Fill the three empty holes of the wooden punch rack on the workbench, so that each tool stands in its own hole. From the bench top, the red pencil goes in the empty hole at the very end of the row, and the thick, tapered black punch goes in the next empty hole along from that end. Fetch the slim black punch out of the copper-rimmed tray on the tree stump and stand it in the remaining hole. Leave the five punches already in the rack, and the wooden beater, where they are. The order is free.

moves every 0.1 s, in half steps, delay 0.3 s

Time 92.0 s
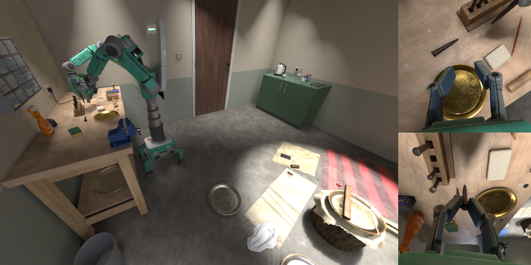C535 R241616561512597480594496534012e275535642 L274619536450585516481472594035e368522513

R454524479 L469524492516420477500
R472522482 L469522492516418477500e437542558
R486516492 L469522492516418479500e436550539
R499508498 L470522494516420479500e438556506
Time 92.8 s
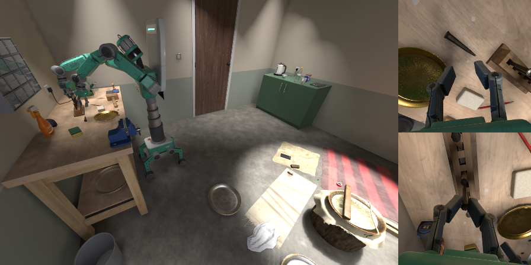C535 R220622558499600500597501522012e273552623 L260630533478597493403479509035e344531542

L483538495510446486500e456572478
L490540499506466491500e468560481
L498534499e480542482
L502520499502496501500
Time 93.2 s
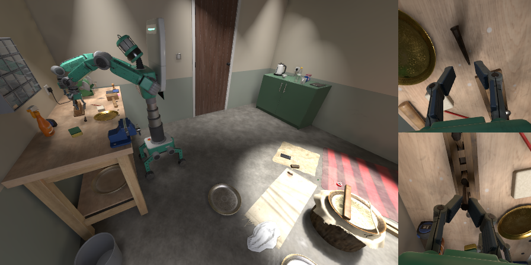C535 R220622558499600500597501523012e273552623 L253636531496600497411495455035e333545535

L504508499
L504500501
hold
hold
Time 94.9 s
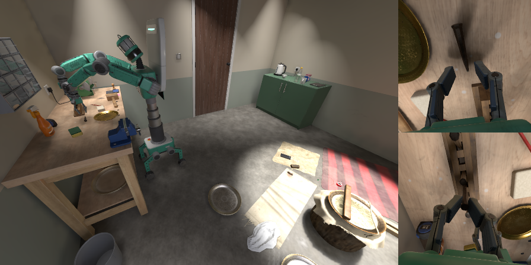C535 R220623558499600500597501523012e273552624 L252646531500600500419500442035e329553532

R504524501 L504526499499502502500
R504528501 L504522499
R504532501 L504516499
R504532501 L504510501
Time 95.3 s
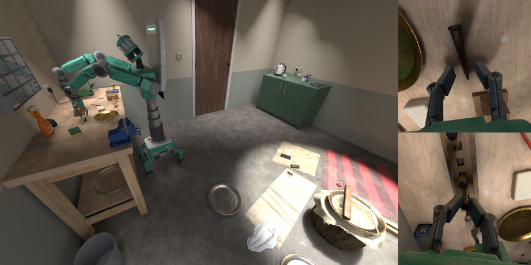C535 R220626558500600500597500523012e273553624 L252652530500600500419501442035e327557532

R504526501 L502506501
R504518501 L502504501
hold
hold
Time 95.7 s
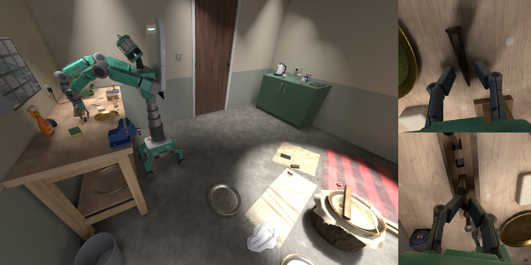C535 R220633558500600500597500523012e272555623 L252657530500600500418500442035e326559532

hold
R502498501500500500516 L504498499500500500465
hold
hold
hold
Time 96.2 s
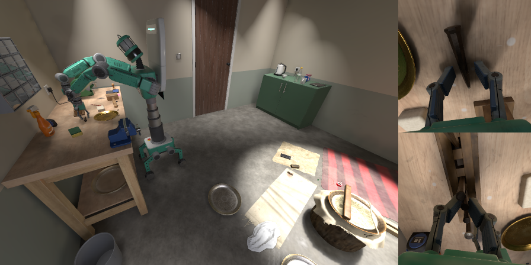C535 R220636558500600500597500523012e271556622 L252658530500600500418500442035e326560532

L502498501
R504496501
hold
hold
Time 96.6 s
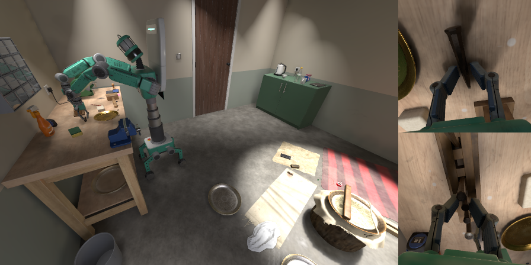C535 R220636558500600500597500523019e271557622 L252658530500600500418500442022e326560532

R504490501 L502490501
R504476501 L502476501
R504460501 L504452501
R506448502498500499500 L504428501e516472496
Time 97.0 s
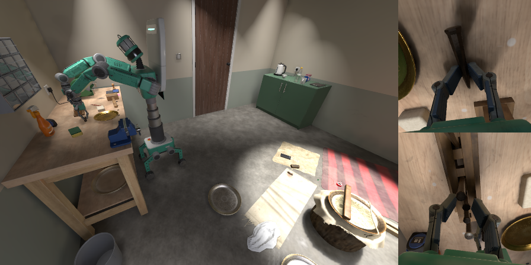C535 R220636558500600500597500523028e271556622 L252658530500600500418500442014e326560532

R512444503496498499500 L508420502497510503500e520464495
R517446505492496498500 L512426503494528507500
R526450505489492495514 L521444508489548511500
R531448506486492492500e492472539 L524458511485564517500
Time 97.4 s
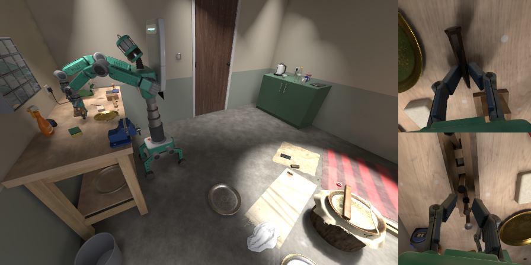C535 R221630558501600500597499523028e273554623 L252650530500600500418500442014e328555532

R544454507480488490500 L529472514484576521500
R555460511473484486500 L529476514484582521500
R565466511469482484500 L531478515484582521500e543460470
R567464512467482483500 L531476515484582523500e545464464
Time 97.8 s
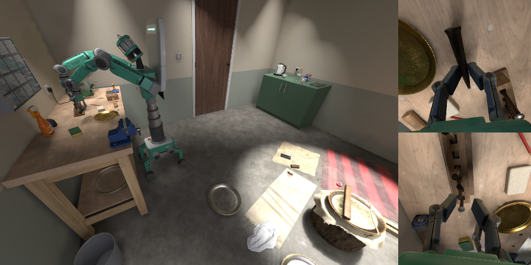C535 R225620559504600492596498527028e273546630 L255639532491599494405489470014e335543533

R568464510467482483500 L531476515484580523500e544470460
R568466510467480483500 L529476514484580523500e541478455
R570466510467480483500 L529476514482582520500e540486444
R568466510469482484500 L531478515482582520500e540494434
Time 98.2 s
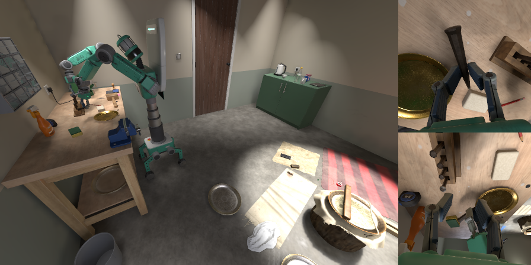C535 R237612561516595473592496539042e271537646 L261635535471596494408474530014e345532528

R566468509469482484500 L531476515484582523500e540504422
R562472506471482484500 L533478515484582523500e539518407
R559478505474484487500 L533478515484582523500
R553482502476486487500 L531478515484582521500
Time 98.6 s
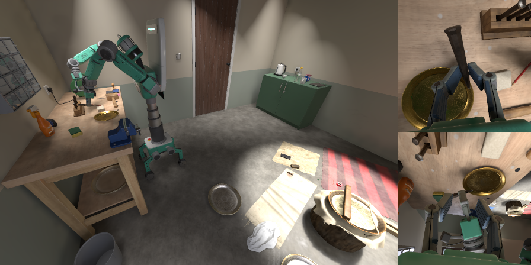C535 R251606563531584456585496552042e267537662 L267630538456590504445470578014e355528519

R544490497482490491500 L531478515484582521500
R531500492491494494500 L533478515484582523500
R524508488497496497500 L533478515484582523500
R520510489 L532478513484578521500
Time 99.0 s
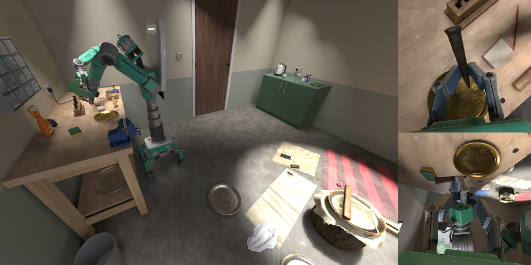C535 R262601565544571445579499562042e263541673 L273626542449583522503476597014e364533499

R513508491498500499500 L528482512487566517500
R508506494 L520486511492548514500
R507504498 L512490509495530509500e499540479
hold
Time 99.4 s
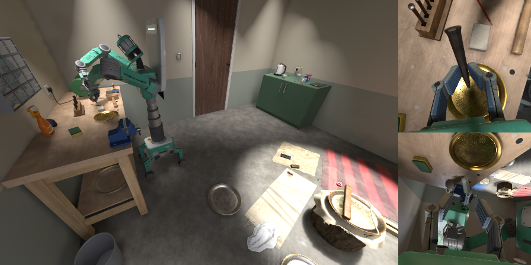C535 R267603562548567443576500565042e261543673 L279622544455580540558492581014e370550479

L503496503
hold
hold
hold
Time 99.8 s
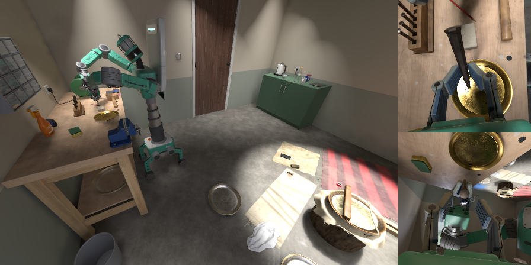C535 R268604561548567443577500564042e261544672 L282621545460579547576500565014e371557474

hold
R499498502 L501498504
hold
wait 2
R505502497
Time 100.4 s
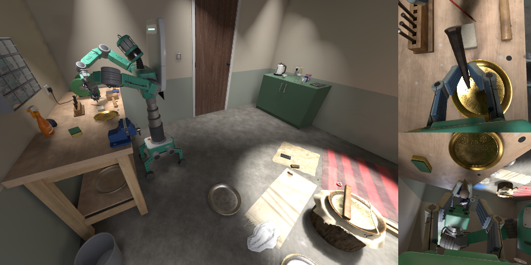C535 R268604561548567443577500564042e261544672 L282621546460579547576500565014e371557474

R510508492
R516516486500498500500
R520522480
R523526477
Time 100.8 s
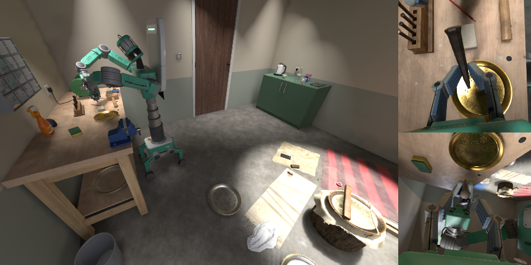C535 R268605561548567443577500564042e261544672 L281621546460579547576500565014e371557474

R522524479
R519518484
R513510489500500500500
R507504496
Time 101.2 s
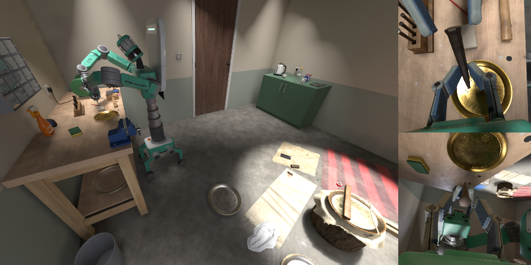C535 R272610556548567443576500565042e260545667 L281621546460579547576500565014e371557474

hold
hold
R501496502500500500460
R501496502500500500460
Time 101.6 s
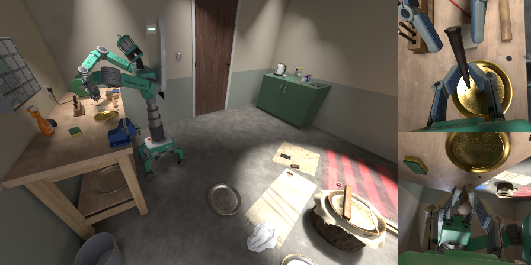C535 R274613554548567444576500565042e260546664 L281621546460579547576500565014e371557474

R502496501500500500460e492512498
R501498502e492512498
R501498502
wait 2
R503498503500500500462
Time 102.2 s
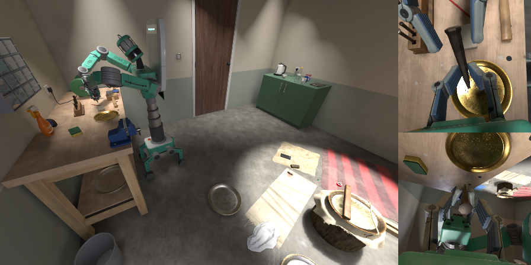C535 R274612554548567444576500565042e259547664 L281621546460579547576500565014e371557474

R501498502
hold
hold
hold
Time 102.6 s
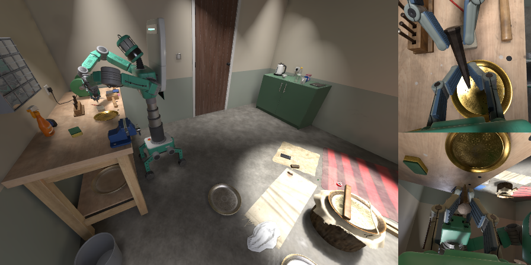C535 R274613554549567444576500565019e259547664 L282621546460579547576500565014e371557474

L502496501499500502518
hold
hold
L501496502
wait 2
L504494499
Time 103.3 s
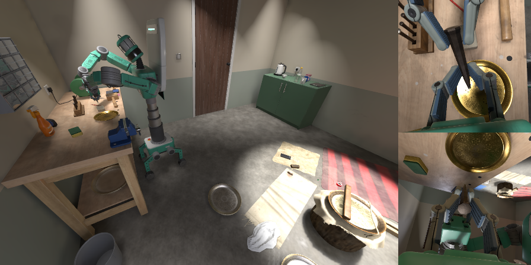C535 R274613554548567443576500565019e259547664 L281621546460579547576500565018e371557474

L510484494
L516470486499500498500
L523454475
R495496505503500503500 L525454469495490495540
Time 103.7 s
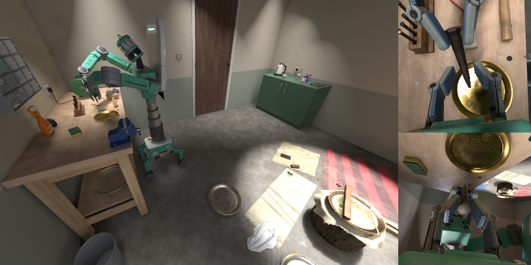C535 R274613554549567444576500565019e259547664 L282620545460579547576500565032e371557474

R478496513509500506500 L522464471491478487540
R450498524519502515500 L515482475485464477540e502448530
R418500536529506524500 L508496477482452468540
R397500545538508529500 L506506479478444465540
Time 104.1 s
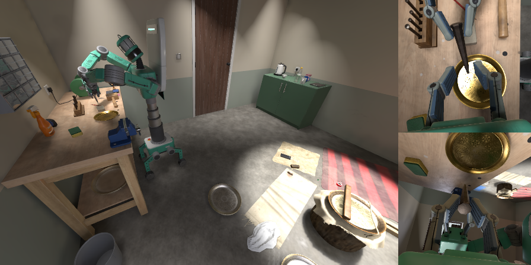C535 R273613555548568445576499565019e260547664 L286612540460581543573499569032e378554473

R385500550543508532500 L505508481476444465540
R380500553545508535500e532480442 L504508485479452470540
R378500554546508537500e525494438 L503504490485464477528
R381502549543506534500 L503502495491478487500
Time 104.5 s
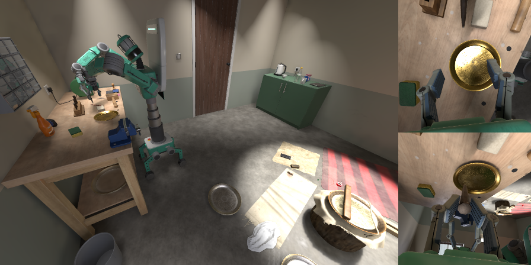C535 R256613562534585460579498562019e265539660 L288612535468593520545496589080e377541482

R390504539539506531500
R403508522531504525500
R419512501520504518500
R440518486510502509500
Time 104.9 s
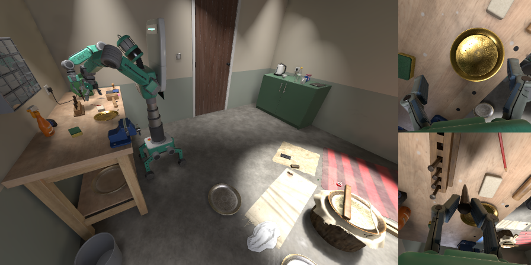C535 R231614572510599487582499558019e271537649 L288614533479598505523500597116e371533493

R457522482
R475520485
R489514493499500502500
R499506498
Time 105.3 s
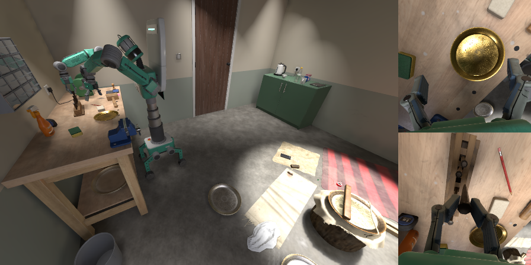C535 R215617572501600500583499555019e270545637 L288614532479598505523500597116e371533493

R501500502
hold
hold
hold
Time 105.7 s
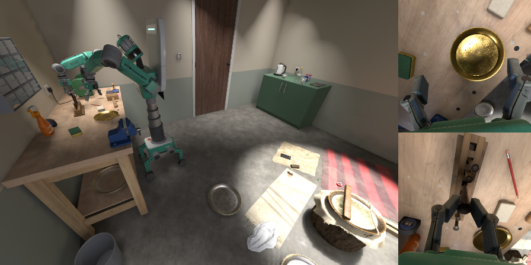C535 R212621570500600500583500555019e268550633 L288614533479598505523500597116e371533493

hold
hold
hold
R503496503
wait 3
R504498501
R504502501
R504510501
R503518503
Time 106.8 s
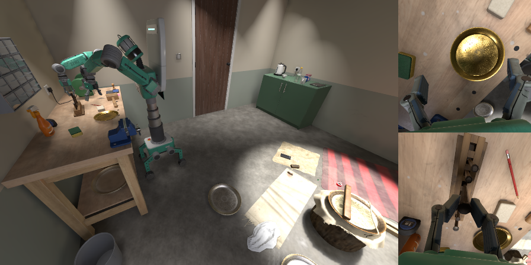C535 R213621570500600500583500555019e268550633 L288614533479598505523500597116e371533493

R503524503
R503530503
R503534503
R503534503
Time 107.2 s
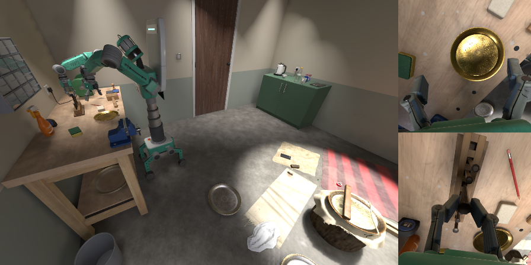C535 R213623570500600500583500555019e268550633 L288614533479598505523500597116e371533493

R501528502
R503520503e487522494
R503508503e491518495
R503500503e491516494
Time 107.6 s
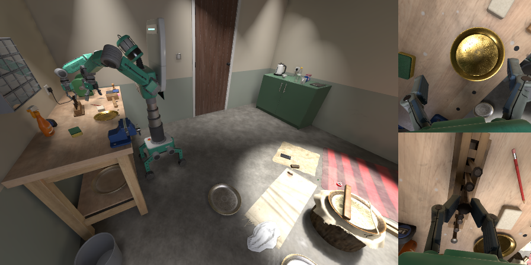C535 R213631570500600500583500555019e267552633 L288614533479598505523500597116e371533493

hold
hold
R503496503500500500517
hold
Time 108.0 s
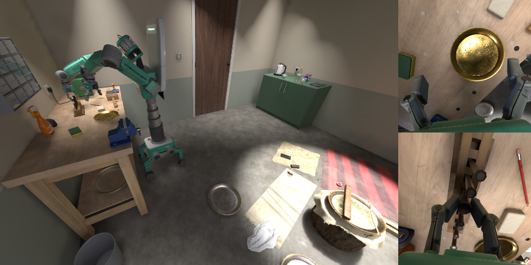C535 R213634570500600500583501555019e266554633 L288614533479598505523500597116e371533493

hold
hold
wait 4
R502494501
R502482501
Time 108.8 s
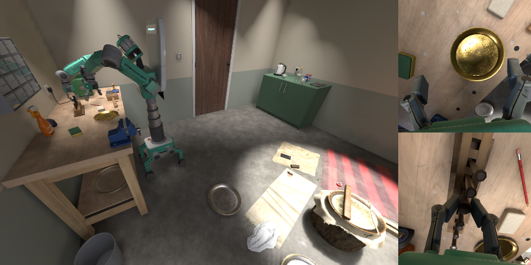C535 R213634570500600500583500556023e266554633 L288614533479598505523500597116e371533493

R503466503
R509442506
R517428513
R542434530500498500500
